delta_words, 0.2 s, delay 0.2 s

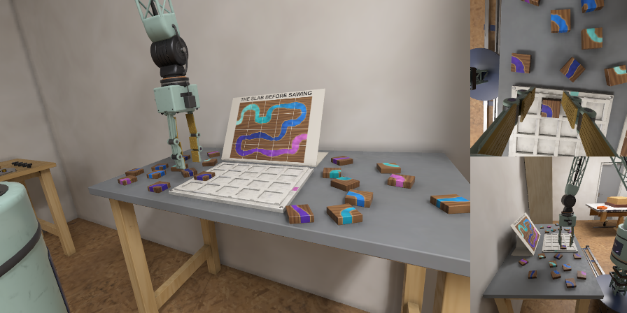R -182 196 787, 1 100 1, 54 -1 84, 66. Base. Camera 1102, -3 25 97, 99 11 0

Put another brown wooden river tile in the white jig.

R left 92 down 1 away 25 cw 3 tipleft 1 B500500500
